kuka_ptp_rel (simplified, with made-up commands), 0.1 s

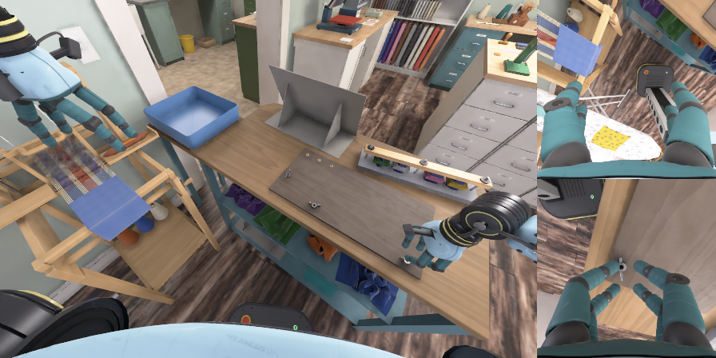R joints 66 97 -86 130 -101 73 -138, 325 -369 62, 1 0 -100, 99 -11 1, 18, tips 18 -17 131, 19 17 131, -19 17 131, -19 -17 131. L joints 154 76 -121 110 115 -114 125, 362 359 363, 0 0 -100, 0 -100 0, 112, tips 19 66 131, 19 -66 131, -19 -66 131, -19 66 131. Torso joints 704. Base. Camera 127 8 578, 62 7 -78, 11 -99 0

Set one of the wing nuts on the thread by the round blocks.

R: PTP_REL {A1 -0.07, A2 0.05, A3 -0.01, A4 0.06, A5 -0.05, A6 -0.06, A7 0.02}
R: GRIP(17.4)
